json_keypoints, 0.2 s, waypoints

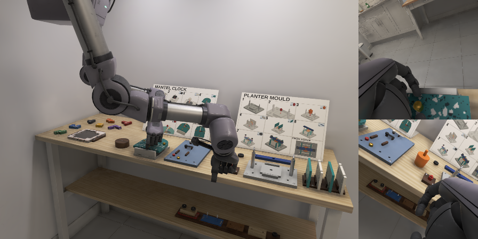R 444 -132 78, -12 4 -99, 53 85 -3, 13, tips 15 27 108, 23 67 110, 5 43 74, -11 40 66, -27 37 59. L 218 245 41, -16 0 -99, -5 100 1, 15, tips 15 -25 108, 23 -67 110, 5 -43 73, -11 -40 65, -27 -38 58. Base. Camera 218 -878 511, 12 95 -28, 99 -12 2
{"right": {"points": [458.1, -137.0, 197.0, 435.2, -146.5, 78.4, 452.9, -118.1, 77.5], "thumb": [15.5, 26.5, 108.5], "index": [22.7, 66.9, 109.8], "middle": [5.0, 43.1, 73.7], "ring": [-11.3, 39.8, 65.7], "little": [-27.0, 37.3, 59.4]}, "left": {"points": [237.2, 244.8, 158.9, 216.8, 262.6, 40.8, 218.7, 228.0, 40.3], "thumb": [15.3, -25.3, 108.5], "index": [22.7, -66.5, 109.9], "middle": [5.0, -43.4, 72.7], "ring": [-11.3, -40.3, 64.9], "little": [-27.1, -37.8, 58.3]}, "base": [0.0, 0.0, 0.000]}

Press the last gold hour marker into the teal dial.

{"right": {"points": [458.1, -137.1, 197.0, 435.2, -146.6, 78.3, 452.9, -118.0, 77.4], "thumb": [15.4, 26.5, 108.4], "index": [22.9, 67.1, 109.9], "middle": [5.0, 43.2, 73.4], "ring": [-11.5, 40.5, 65.4], "little": [-27.2, 37.2, 59.5]}, "left": {"points": [237.2, 244.8, 158.9, 216.9, 262.3, 40.7, 218.7, 228.4, 40.2], "thumb": [15.8, -26.6, 108.3], "index": [22.9, -66.2, 110.0], "middle": [5.0, -43.4, 74.4], "ring": [-11.4, -39.9, 65.9], "little": [-27.2, -38.0, 59.5]}, "base": [-0.1, 0.0, 0.000]}
